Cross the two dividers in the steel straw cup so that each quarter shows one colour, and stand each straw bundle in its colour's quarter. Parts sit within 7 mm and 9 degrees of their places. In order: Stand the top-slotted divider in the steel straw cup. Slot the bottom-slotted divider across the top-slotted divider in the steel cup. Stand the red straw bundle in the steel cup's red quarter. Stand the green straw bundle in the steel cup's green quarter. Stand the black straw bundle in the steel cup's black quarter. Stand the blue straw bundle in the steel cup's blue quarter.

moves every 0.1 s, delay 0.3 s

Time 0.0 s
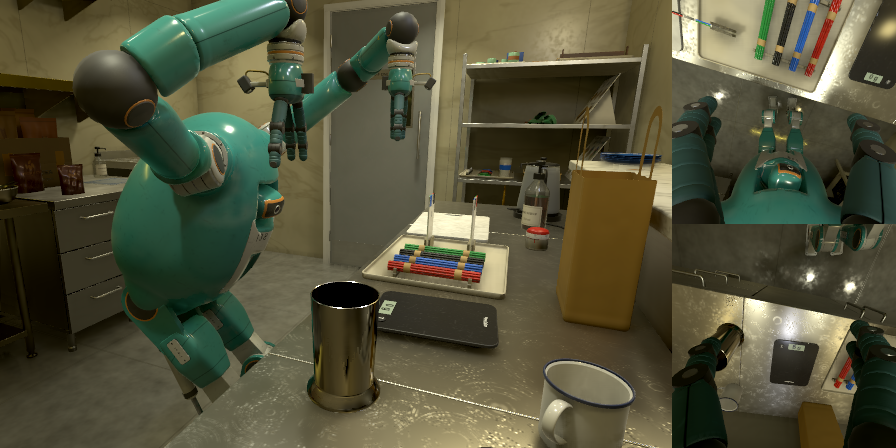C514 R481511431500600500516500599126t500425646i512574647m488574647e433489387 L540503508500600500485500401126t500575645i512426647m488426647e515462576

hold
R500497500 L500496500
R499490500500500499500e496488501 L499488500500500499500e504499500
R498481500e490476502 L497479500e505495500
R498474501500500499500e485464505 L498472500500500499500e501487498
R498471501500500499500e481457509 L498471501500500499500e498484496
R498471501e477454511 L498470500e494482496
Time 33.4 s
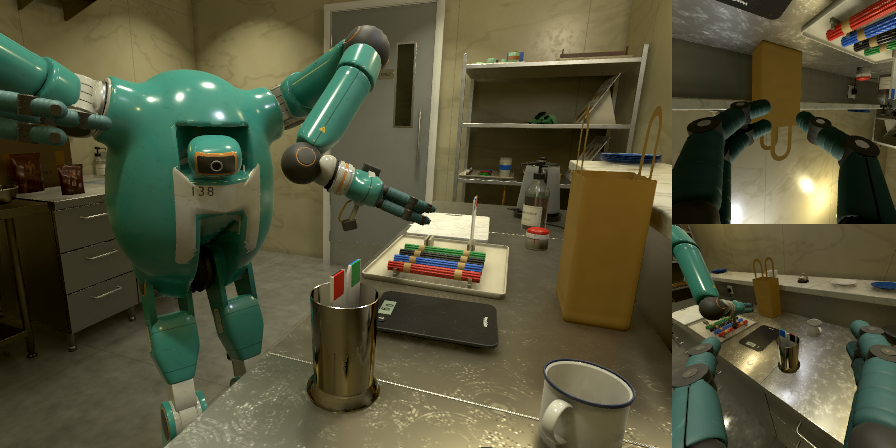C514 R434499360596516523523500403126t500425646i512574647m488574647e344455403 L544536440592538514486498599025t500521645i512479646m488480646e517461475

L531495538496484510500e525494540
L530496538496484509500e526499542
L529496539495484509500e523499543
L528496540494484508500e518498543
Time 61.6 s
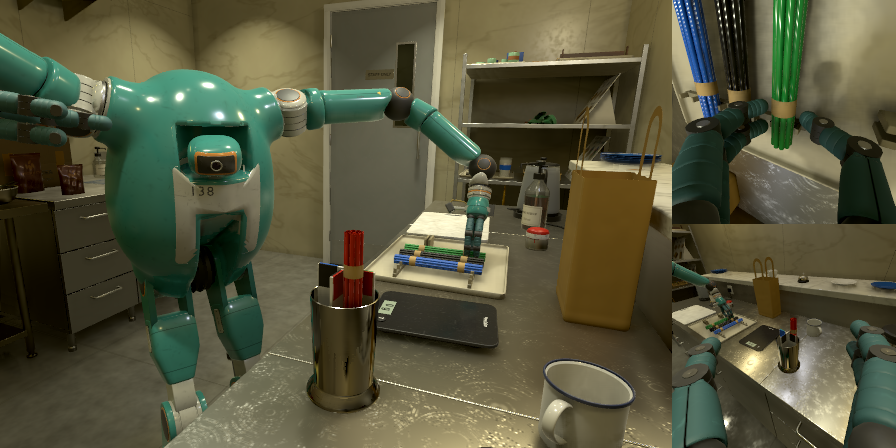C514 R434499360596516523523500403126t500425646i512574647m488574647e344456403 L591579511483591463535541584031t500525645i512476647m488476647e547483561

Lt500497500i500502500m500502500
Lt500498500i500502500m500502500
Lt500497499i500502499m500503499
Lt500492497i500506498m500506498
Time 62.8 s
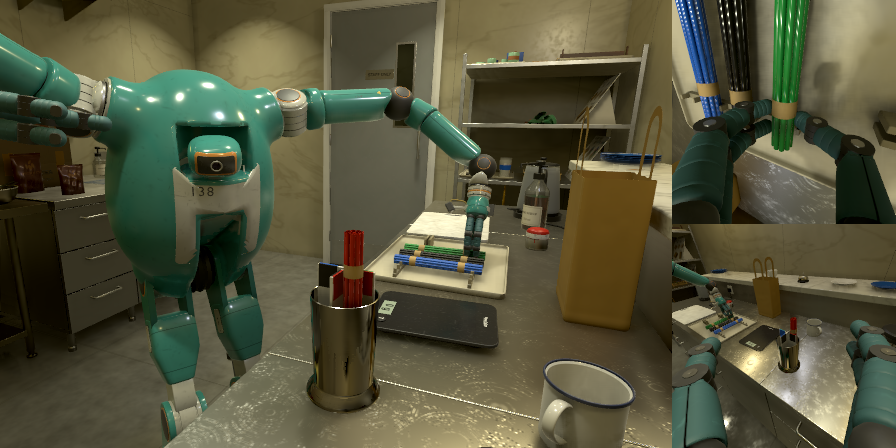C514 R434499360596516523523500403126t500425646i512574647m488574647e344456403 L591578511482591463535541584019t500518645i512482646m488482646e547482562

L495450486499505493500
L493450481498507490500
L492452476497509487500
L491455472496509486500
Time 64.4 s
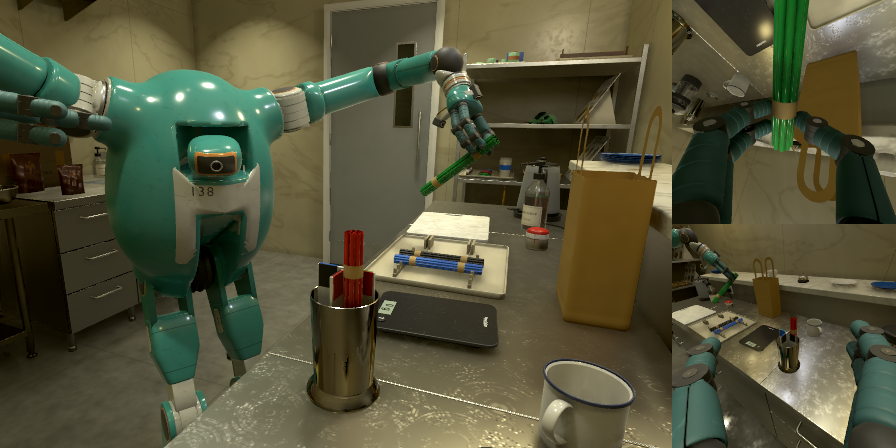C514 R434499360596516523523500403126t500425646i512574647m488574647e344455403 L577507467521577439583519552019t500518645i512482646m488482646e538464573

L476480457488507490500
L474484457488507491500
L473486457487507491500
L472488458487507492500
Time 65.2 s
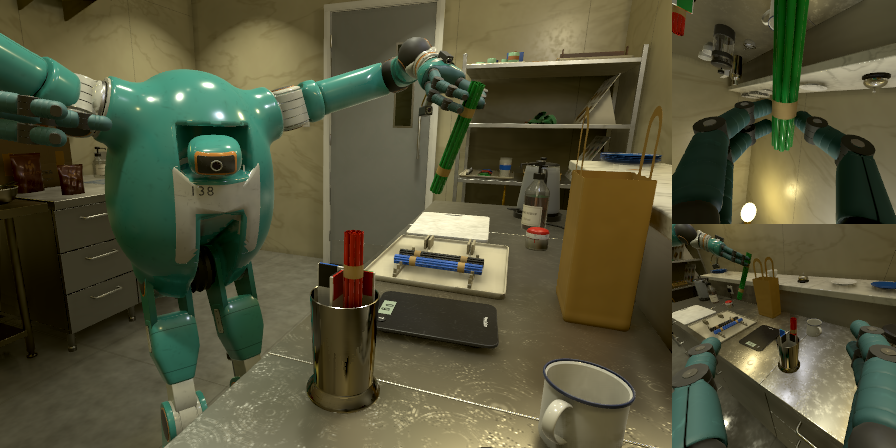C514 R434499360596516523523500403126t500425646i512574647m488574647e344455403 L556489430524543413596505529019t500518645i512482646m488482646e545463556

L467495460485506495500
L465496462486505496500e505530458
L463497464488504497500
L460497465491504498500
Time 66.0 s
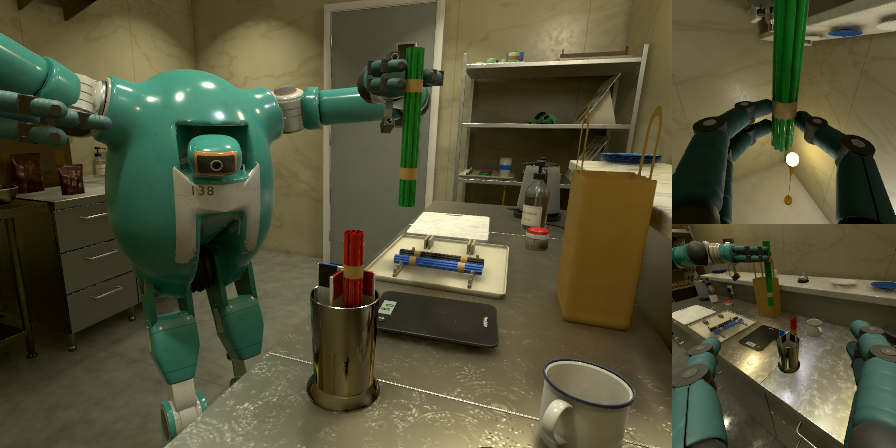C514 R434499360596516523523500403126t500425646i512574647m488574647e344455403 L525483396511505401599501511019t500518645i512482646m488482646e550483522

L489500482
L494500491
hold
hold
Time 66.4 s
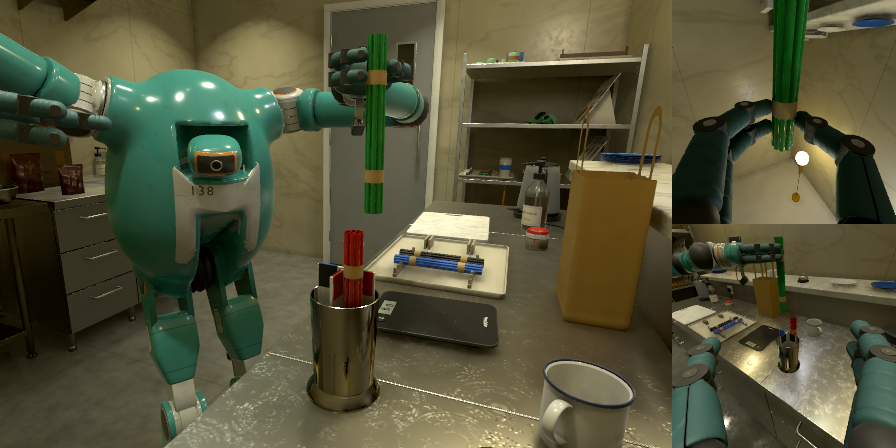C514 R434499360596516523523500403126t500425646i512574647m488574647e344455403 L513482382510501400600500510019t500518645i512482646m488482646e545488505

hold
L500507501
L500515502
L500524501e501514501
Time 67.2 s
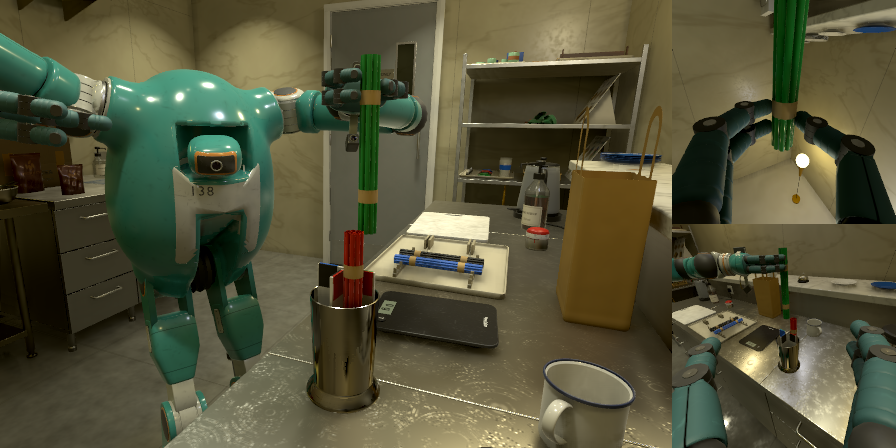C514 R434499360596516523523500403126t500425646i512574647m488574647e344455403 L512490380510501400600500510019t500518645i512482646m488482646e544492502

L503537502498500502500e496533507
L504541503498500503500
L503544502498500502500
L501545501499500501500
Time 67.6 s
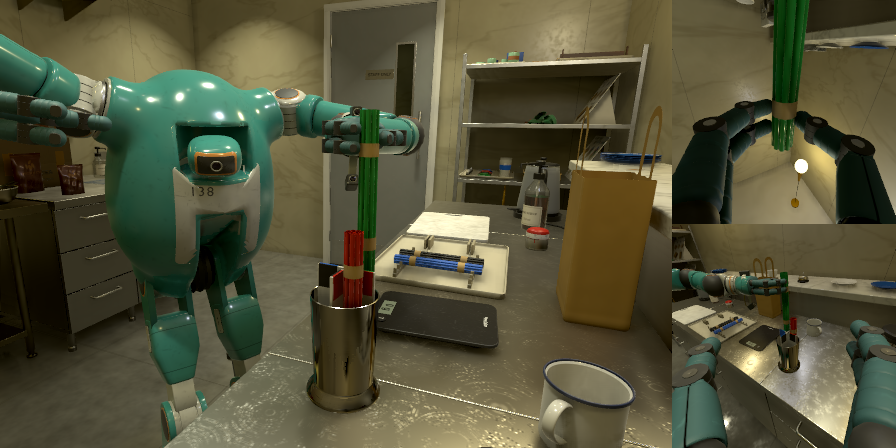C514 R434499360596516523523500403126t500425646i512574647m488574647e343455403 L512505380510500400600502510019t500518645i512482646m488482646e543503503

L500543500
L499539500
L498533499501500499500e490521502
L498523498e493510499
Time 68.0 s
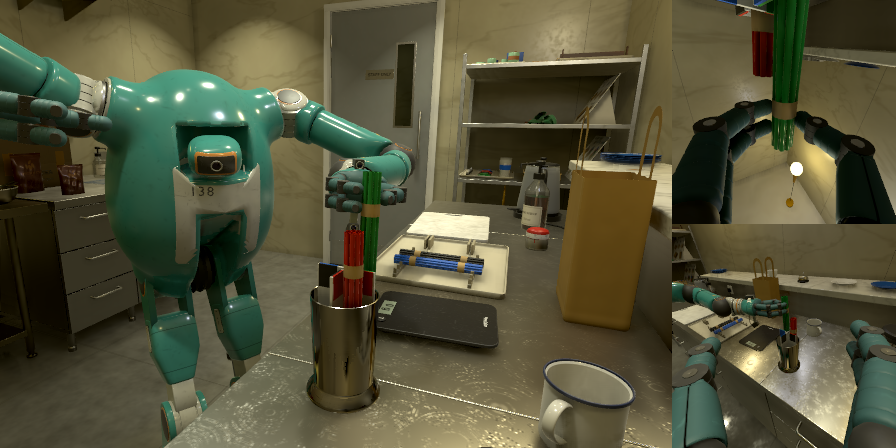C514 R434499360596516523523500403126t500425646i512574647m488574647e344455403 L513524381509499400599504509019t500518645i512482646m488482646e540520507

L497515498501500498500e495505498
L498507499e498502498
Le500501499
hold
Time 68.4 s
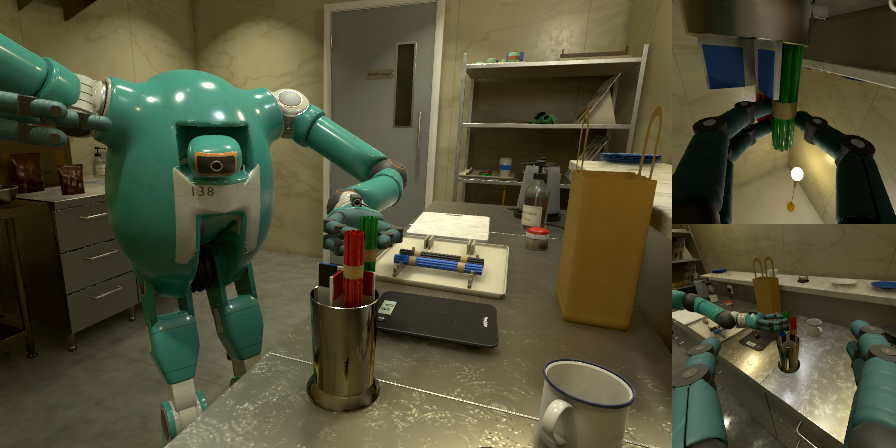C514 R434499360596516523523500403126t500425646i512574647m488574647e344455403 L512536381509499400600503509019t500518645i512482646m488482646e535530508

hold
L500500500
hold
Lt500496499i500504499m500504499
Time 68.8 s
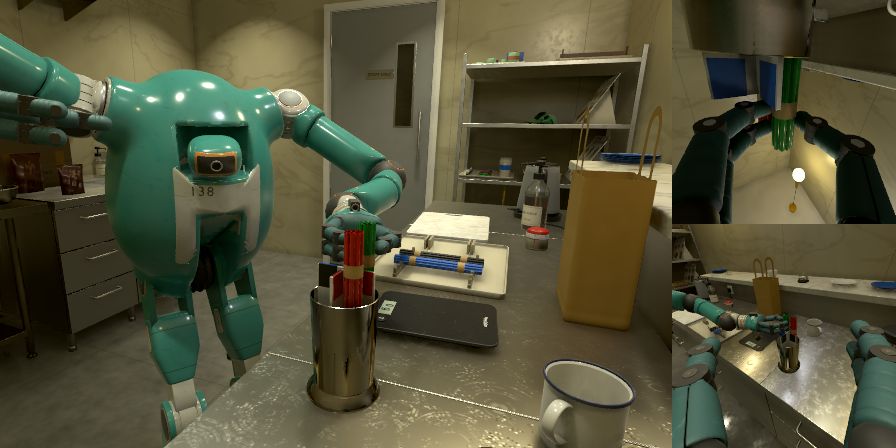C514 R434499360596516523523500403126t500425646i512574647m488574647e344455403 L511538381509500400600502509019t500518645i512482646m488482646e535530507

Lt500501500i500501500m500501500
Lt500501500i500498500m500498500
Lt500502500i500497500m500497500
Lt500502500
Lm500498500
Li500499500
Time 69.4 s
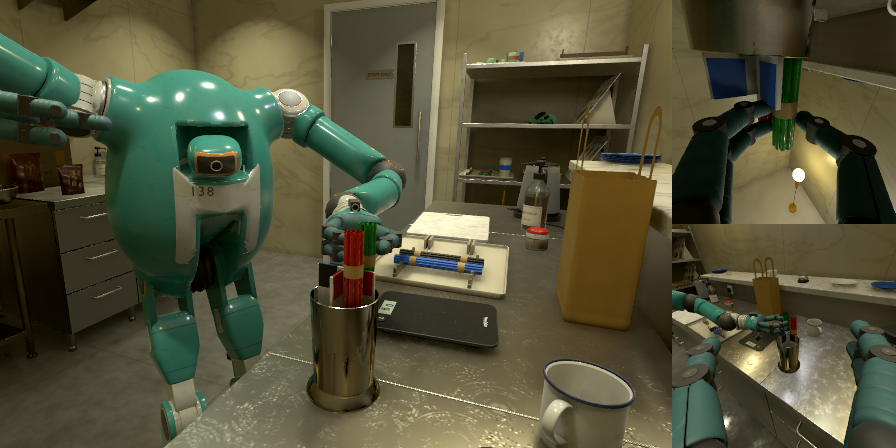C514 R434499360596516523523500403126t500425646i512574647m488574647e344455403 L511538381509500400600502509022t500520645i512481647m488481647e535530507

Lt500501500
L499499505t500501500
L498496514
L499494526
L499492536
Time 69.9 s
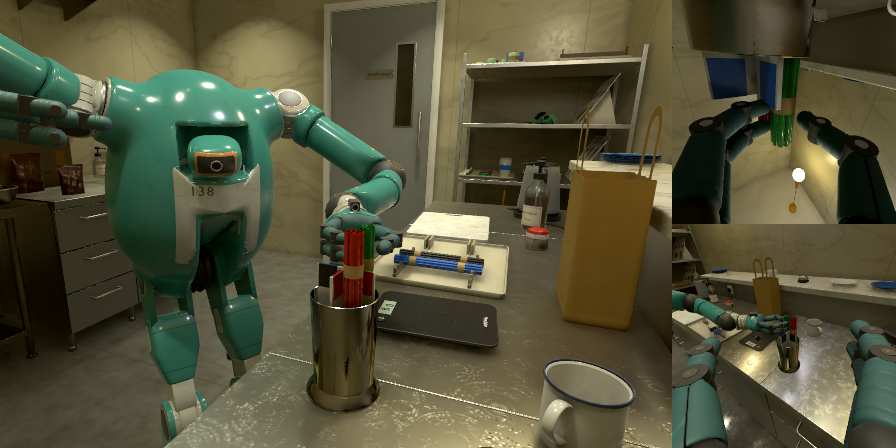C514 R434499360596516523523500403126t500425646i512574647m488574647e344455403 L511538381509500400600502509026t500522645i512479647m488478647e535530507

L508493542502499500500
L522495542505498500500
L533498539508497501500t500502500i500498500m500498500
L536501537512495503500
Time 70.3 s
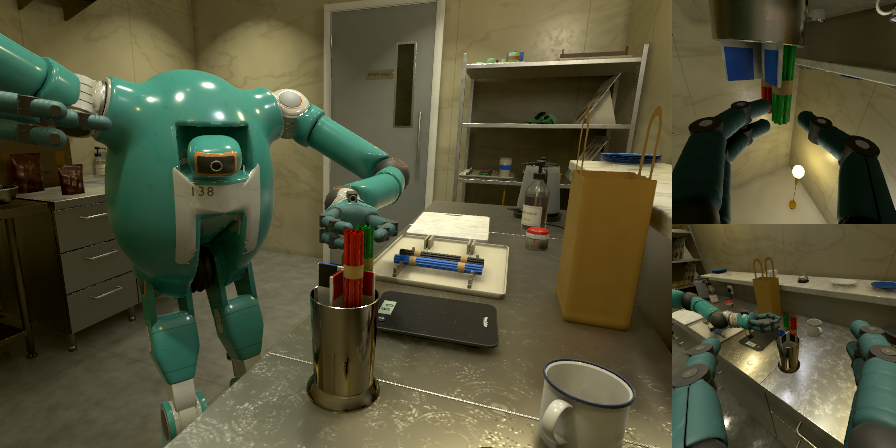C514 R434499360596516523523500403126t500425646i512574647m488574647e344455403 L511535391510500400600502510027t500523645i512478647m488478647e539529516

L535502537515494504500e517452531
L533503536516493504500e513450528
L533504535516493505500e507453526
L532504534516493507500e503455525
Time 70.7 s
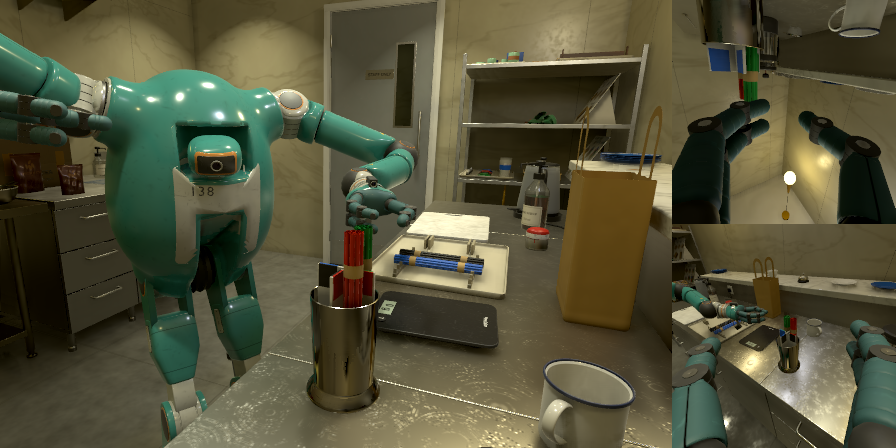C514 R434499360596516523523500403126t500425646i512574647m488574647e344455403 L524535408514512402599502515030t500524646i512477647m488477647e547517533

L532505535516492508500e500458524
L531506535515492509500e497461522
L530506535514493510500
L529505535514492510500
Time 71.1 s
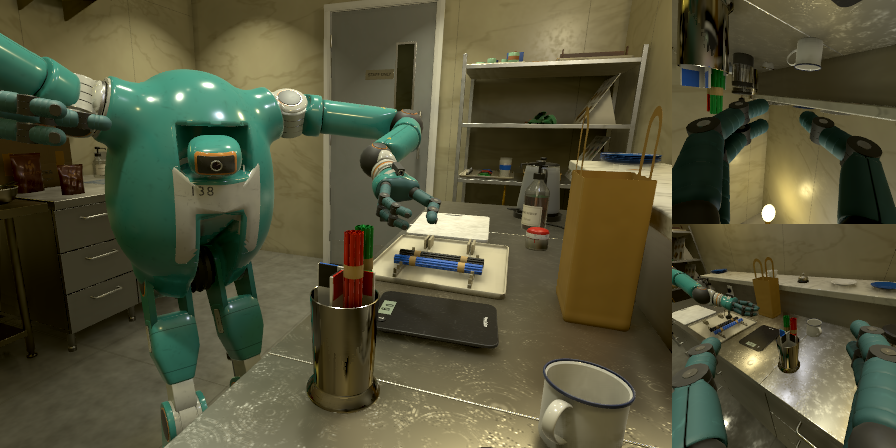C514 R434499360596516523523500403126t500425646i512574647m488574647e344455403 L538537424522536410597505526031t500525646i512477647m488476647e551496545

L528505535514492511500
L526505535513492512500
L526506536512492513500
L525506536511492513500
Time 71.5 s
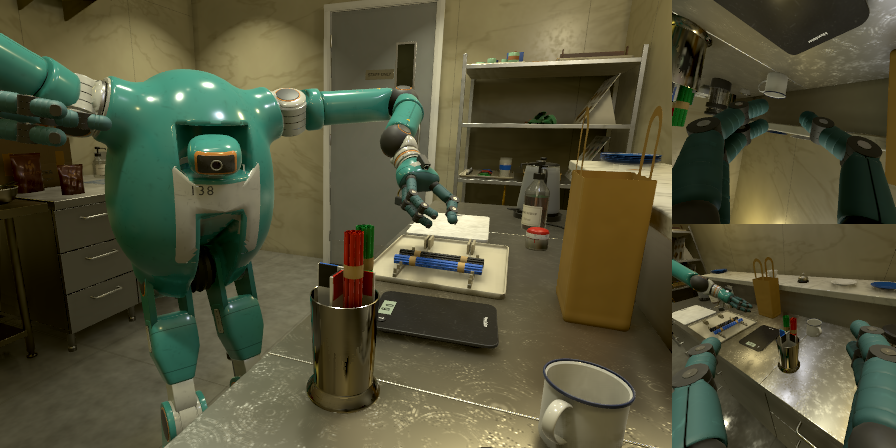C514 R434499360596516523523500403126t500425646i512574647m488574647e344455403 L552540440526558423592511539031t500525646i512477647m488476647e549481555

L523506536510491513500
L522506537510491514500
L521506537509491515500
L520506537508491515500
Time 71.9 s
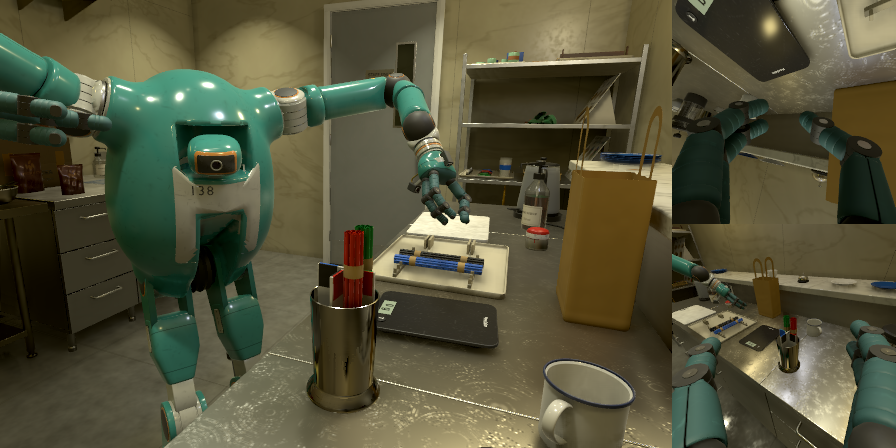C514 R434499360596516523523500403126t500425646i512574647m488574647e344455403 L563543456522575438584518552031t500525646i512477647m488476647e545473562

L520507537508491515500
L519507537507491515500
L518509537506491516500
L518510536505491516500
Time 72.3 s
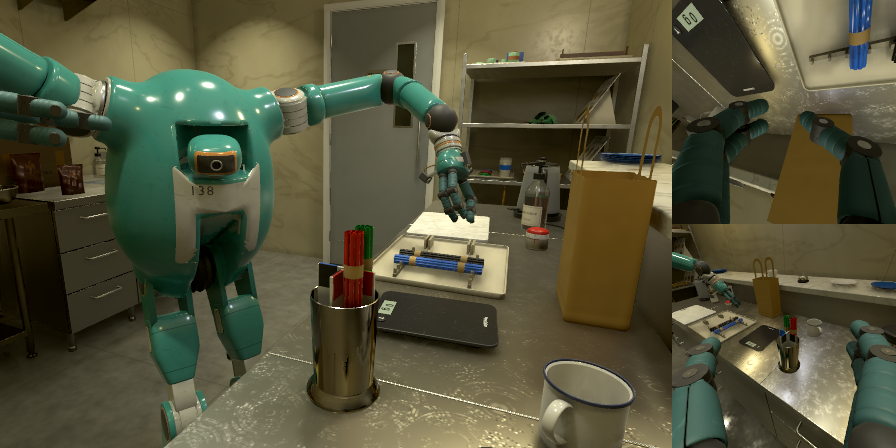C514 R434499360596516523523500403126t500425646i512574647m488574647e344455403 L573546473512587451571527565031t500525646i512477647m488476647e543470568

L518515536504491515500
L517521537503490514500
L516528532503492512500
L513534522502495508500
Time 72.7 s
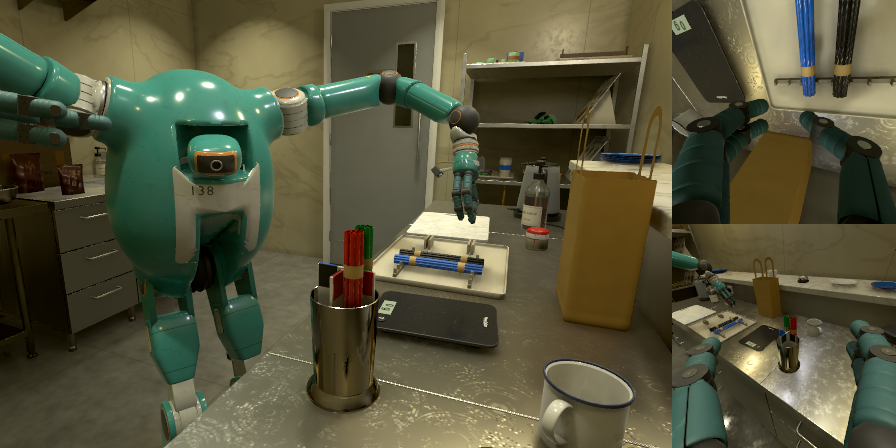C514 R434499360596516523523500403126t500425646i512574647m488574647e344455403 L580549489497592460554535577031t500525646i512477647m488476647e542471570

L508534511501497505500
L504526503e506508489
L501515499e504505493
L500506499e501502498
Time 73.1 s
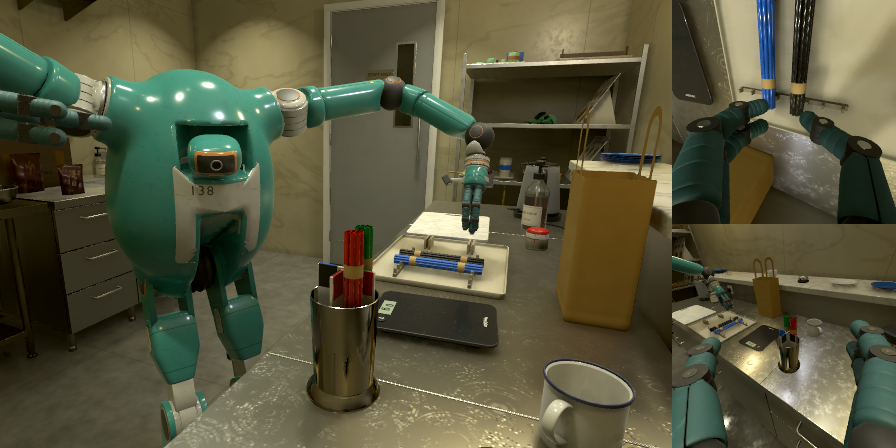C514 R434499360596516523523500403126t500425646i512574647m488574647e344455403 L587561502485592463538540583031t500525646i512477647m488476647e544476568

hold
hold
hold
L499507496
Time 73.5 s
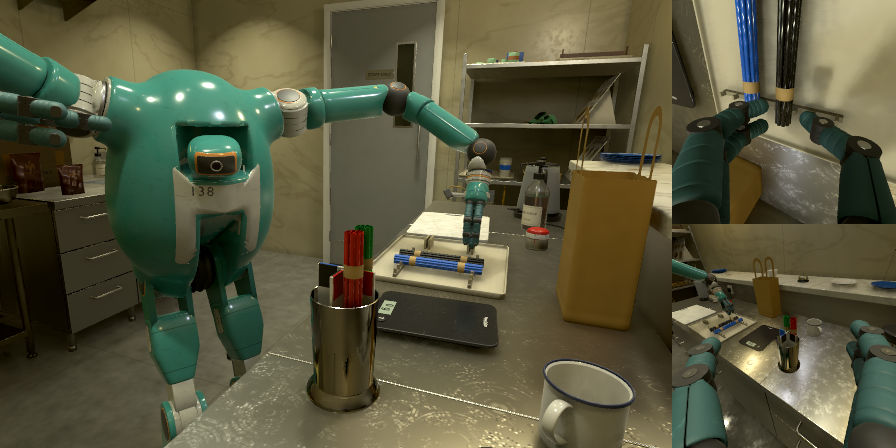C514 R434499360596516523523500403126t500425646i512574647m488574647e344455403 L588568503483591463536540584031t500525646i512477647m488476647e546479565

L498514493500500501500
L497519491
L497520491
L497517493
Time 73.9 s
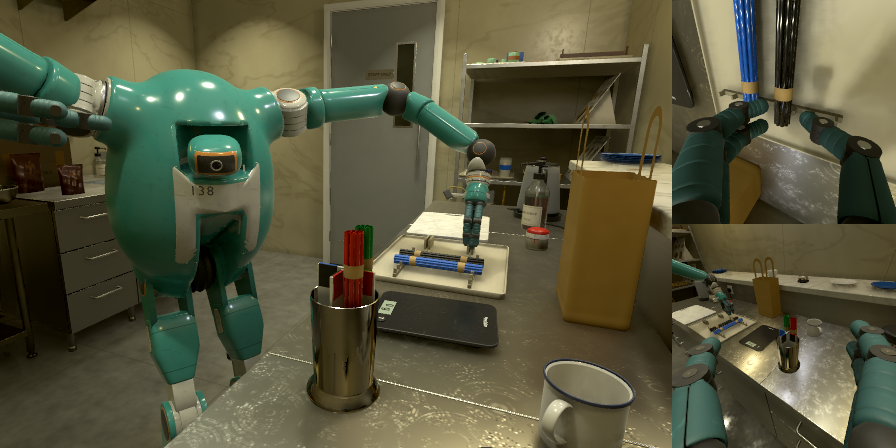C514 R434499360596516523523500403126t500425646i512574647m488574647e344455403 L588570502484592463536540584031t500525646i512477647m488476647e546479564

L498512496501499500500
L499507497
L500503498500500500500
L500501499
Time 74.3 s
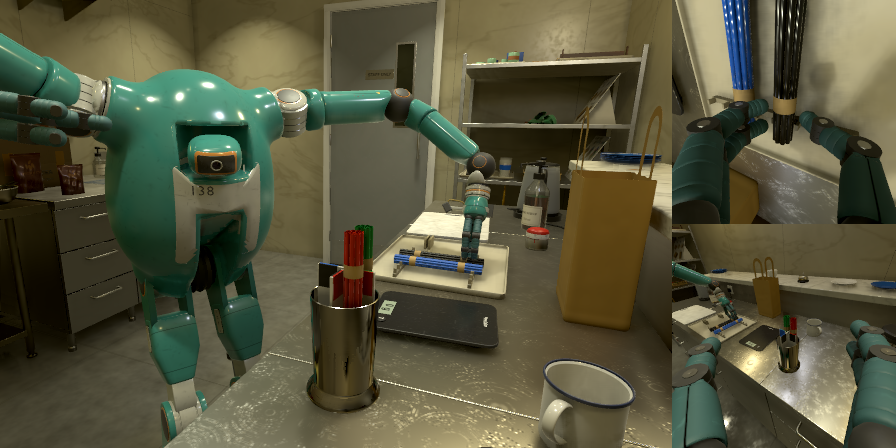C514 R434499360596516523523500403126t500425646i512574647m488574647e344455403 L586578499483591463536541584031t500525646i512477647m488476647e548484561

hold
Lt500496500i500505500m500505500
Lt500489500i500511500m500512500
Lt500497499i500503499m500503499
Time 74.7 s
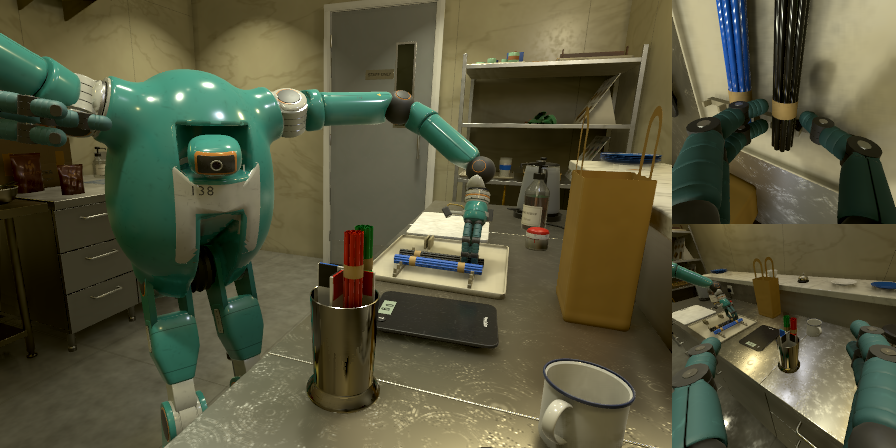C514 R434499360596516523523500403126t500425646i512574647m488574647e344455403 L586580498483591463535540584031t500525646i512477647m488476647e548485560

Lt500496498i500503498m500503498
L500499501t500496498i500502498m500503498
L500492501t500492498i500506499m500507499
L500482500t500492498i500507499m500508499
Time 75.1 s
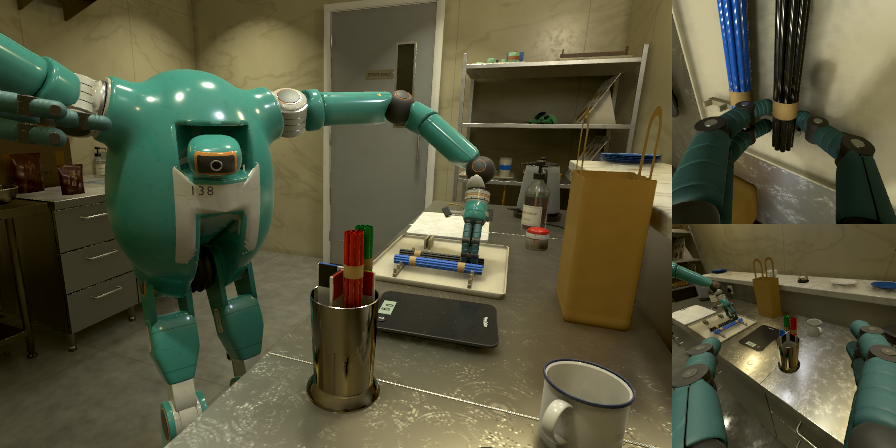C514 R434499360596516523523500403126t500425646i512574647m488574647e344455403 L586579498483591463535540584022t500520646i512482647m488480647e548485560

L499470498t500492497i500508498
L498461496500501498500t500491497i500508498m500508498
L496453492499502496500
L494450487499502493500
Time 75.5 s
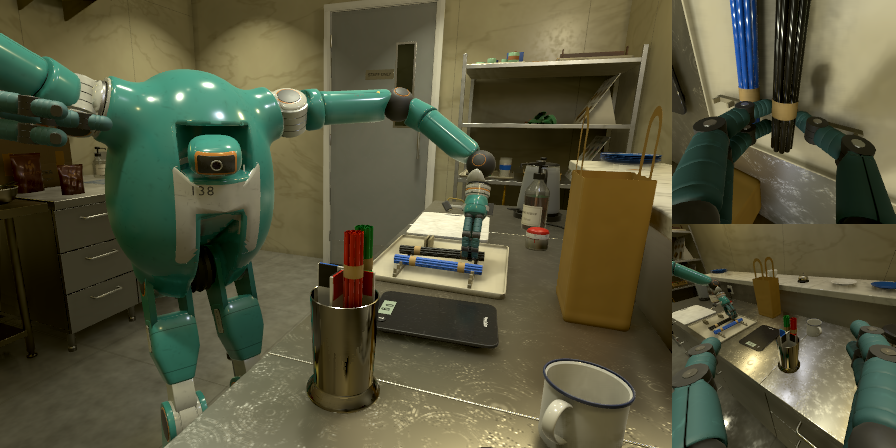C514 R434499360596516523523500403126t500425646i512574647m488574647e344455403 L586574498483591463535540584019t500518645i512482646m488482647e547483561

L492451482499503490500
L490452477498504487500
L489454474497505486500
L488456472496505485500
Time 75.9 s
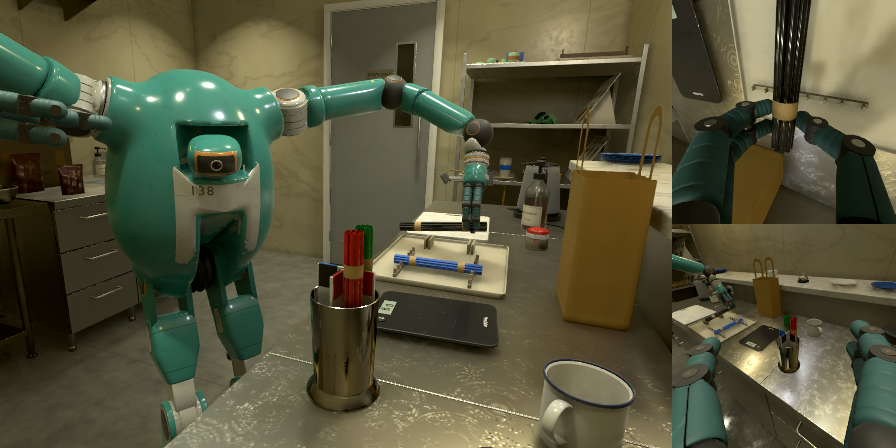C514 R434499360596516523523500403126t500425646i512574647m488574647e344455403 L584554494490592463541538583018t500518645i512483647m488483647e544474567

L486459470496504485500
L485461467496504485500
L484462466495504485500
L483463465495504486500
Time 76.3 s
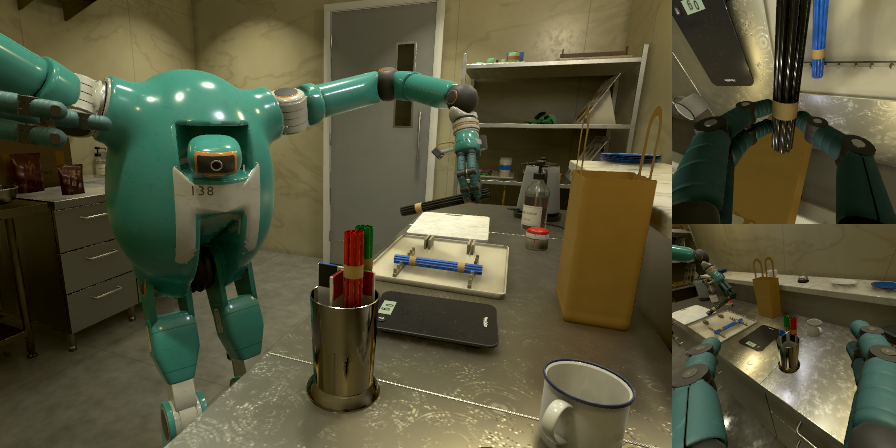C514 R434499360596516523523500403126t500425646i512574647m488574647e344455403 L580534482508591458554531578018t500518645i512483647m488483647e541468571

L483464465495504486500e503495488
L482465465494504485500e505494485
L481466464494503485500e506495482
L480468464493502486500
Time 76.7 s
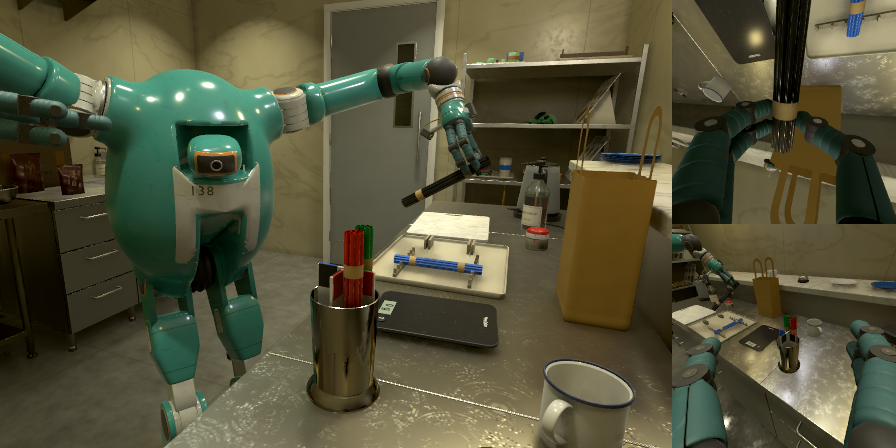C514 R434499360596516523523500403126t500425646i512574647m488574647e344455403 L573517467525584451564523573018t500518645i512483647m488483647e541466569

L478473462493503487500
L477476461493503486500
L475478460492502486500
L473481459491502487500
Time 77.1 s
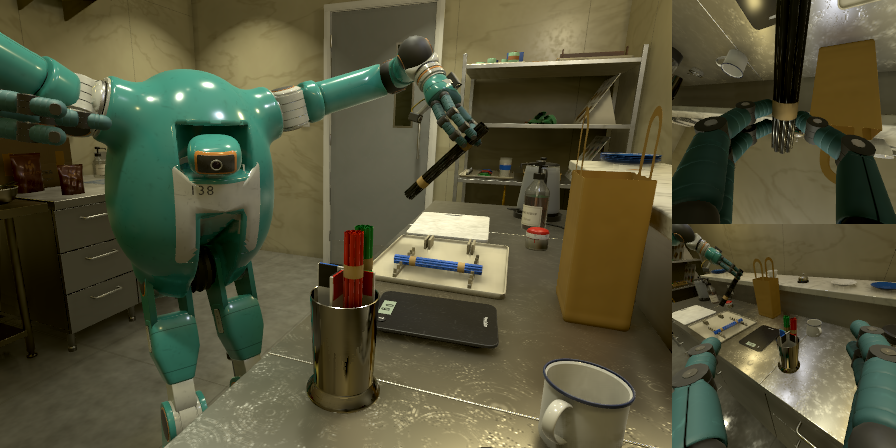C514 R434499360596516523523500403126t500425646i512574647m488574647e344455403 L565503451540571442572515568018t500518645i512483647m488483647e543464561

L471483459491502487500
L470486459491502487500e504501455
L468488459491502488500e501501452
L468490460491502488500e498503450
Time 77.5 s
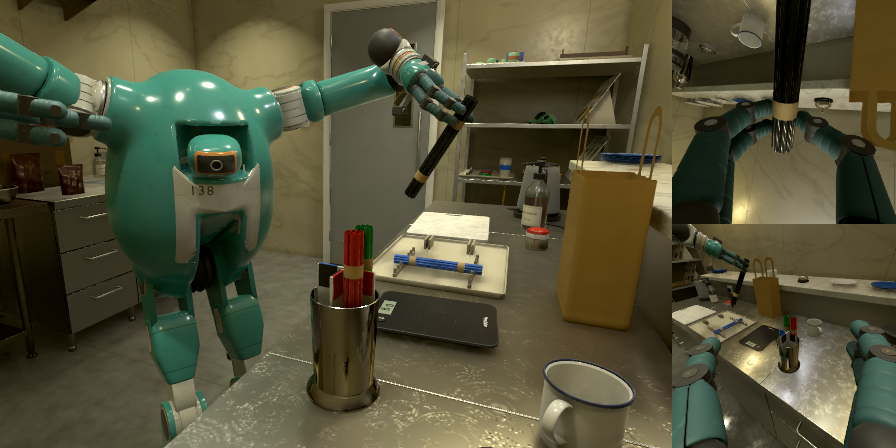C514 R434499360596516523523500403126t500425646i512574647m488574647e344455403 L554493433550554433577508564018t500518645i512483647m488483647e547464546

L466491461490501488500
L465493461489501489500
L464494462489501490500
L464496463490501490500
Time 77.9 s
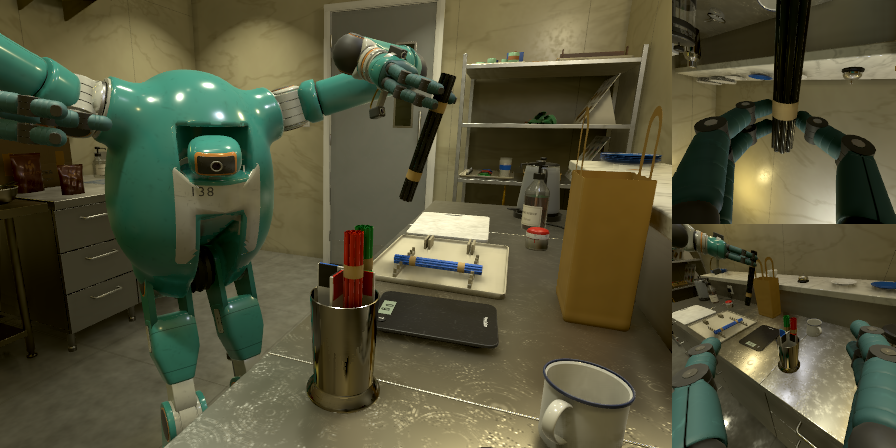C514 R434499360596516523523500403126t500425646i512574647m488574647e343455403 L540487415556535425579503561018t500518645i512483647m488483647e547465525

L462497464490502491500e479507451
L459497466491502493500e475505453
L458498468493501495500e471506455
L459499468495500496500
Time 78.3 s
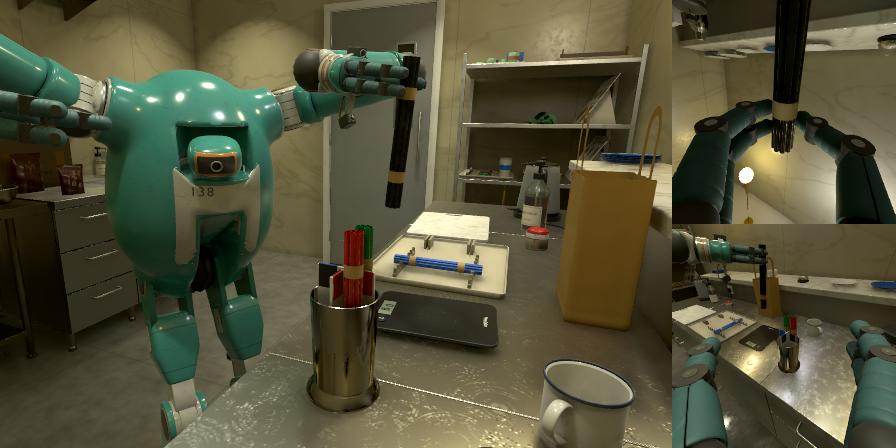C514 R434499360596516523523500403126t500425646i512574647m488574647e343456403 L524484399559514420581500559018t500518645i512483647m488483647e542469502

L465499468497500497500
L472501470
L481499476
L488499483500501500500
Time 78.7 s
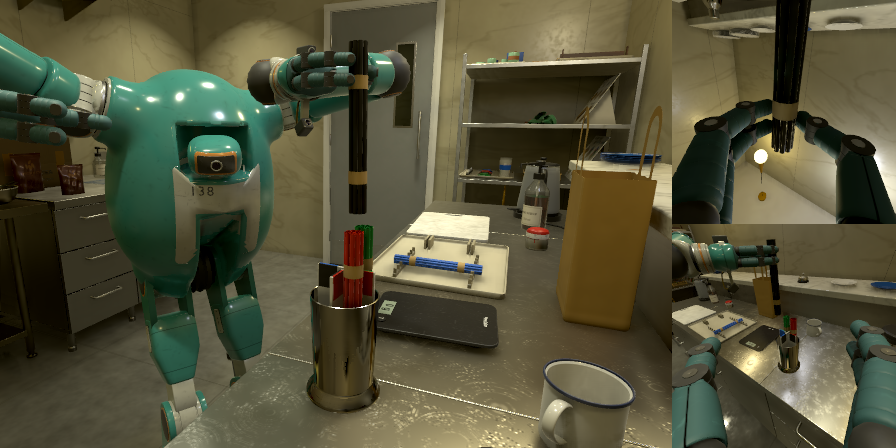C514 R434499360596516523523500403126t500425646i512574647m488574647e344455403 L506483384559501419581500559018t500518645i512483647m488483647e529472483

L494500492
L498500498
L500500500
hold
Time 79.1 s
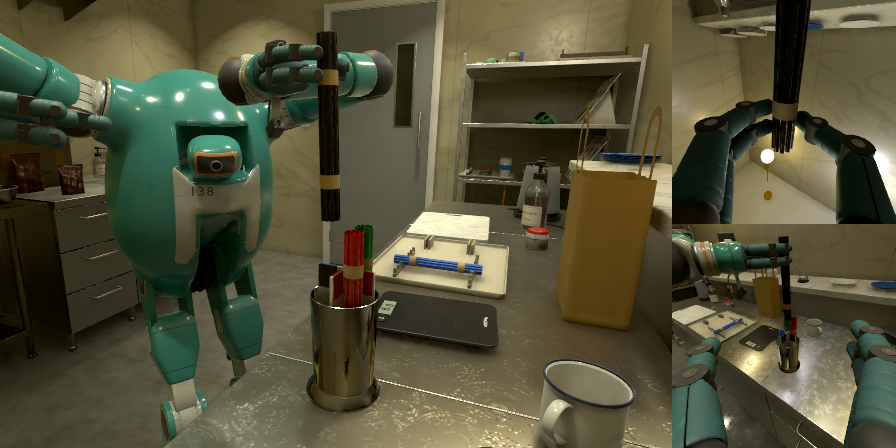C514 R434499360596516523523500403126t500425646i512574647m488574647e344455403 L498483375558500419581500558018t500518645i512483647m488483647e520474473

L501501500
L501507501500500501500
L501514502501500503500e501504500
L500523501e501509499
L500530500e500515497
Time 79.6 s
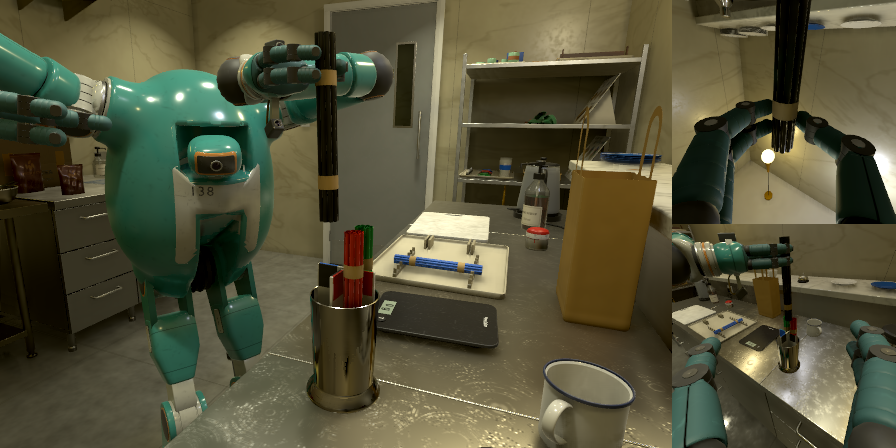C514 R434499360596516523523500403126t500425646i512574647m488574647e344455403 L498483375558501419581500558018t500518645i512483647m488483647e519474472

L500534500e499519497
L500532500e499518497
L498534500500500499500e497519496
L497540500500500498500e495523495
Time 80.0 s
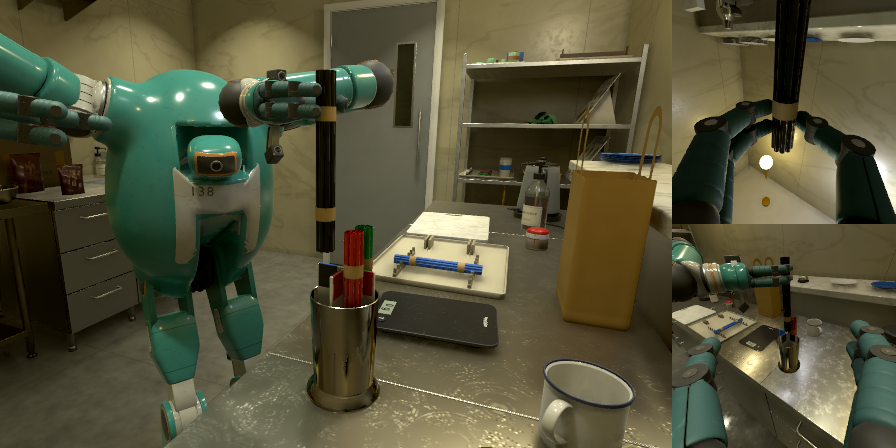C514 R434499360596516523523500403126t500425646i512574647m488574647e344455403 L498495375558503419581502558018t500518645i512483647m488483647e520478472

L497540501500500497500e494524496
L498543501500500497500e493526496
L499545501e493527497
L501543500e493526498
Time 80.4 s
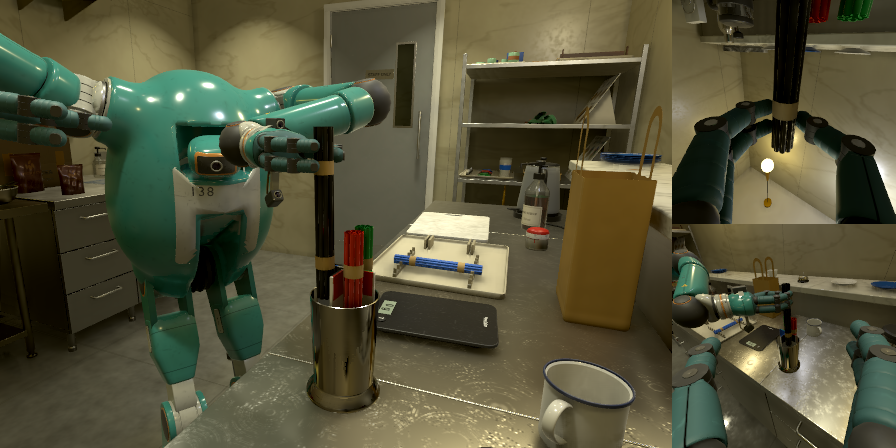C514 R434499360596516523523500403126t500425646i512574647m488574647e344455403 L497510376558501419582500558018t500518645i512483647m488483647e518487470

L501538500e494523499
L502533500501500501500e495520500
L503523500501500502500e498514501
L503514500500500502500e499508502
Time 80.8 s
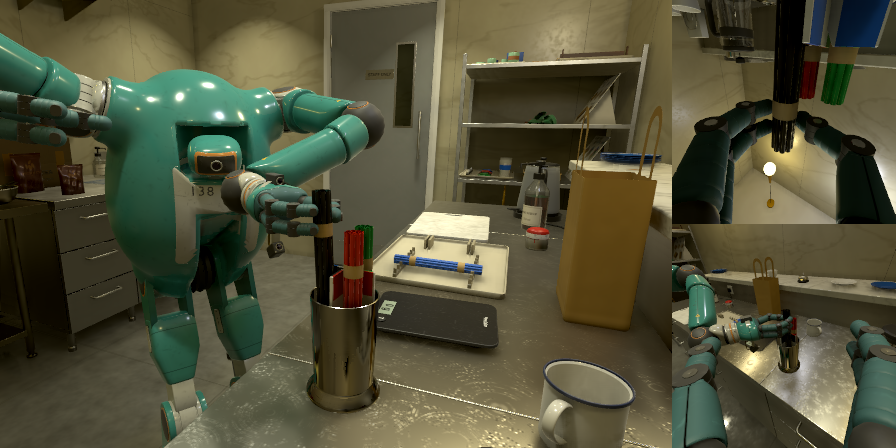C514 R434499360596516523523500403126t500425646i512574647m488574647e344455403 L497529376558500419581498558018t500518645i512483647m488483647e515498469

L502508500500500502500
hold
hold
hold
